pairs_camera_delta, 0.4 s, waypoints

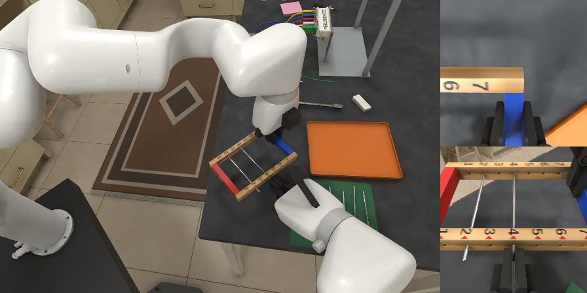R 133 94 611, -47 -35 81, 81 -55 23, 2. L 135 -34 665, 11 53 84, 81 -54 24, 13. Camera 1442, -12 -54 -84

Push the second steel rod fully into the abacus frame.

R: position x=+2 y=+3 z=-3 rotation rx=+0.1 ry=-0.1 rz=-0.1 grip=-2 | L: position x=+1 y=+3 z=-2 rotation rx=-0.7 ry=-0.2 rz=-0.8 grip=-13
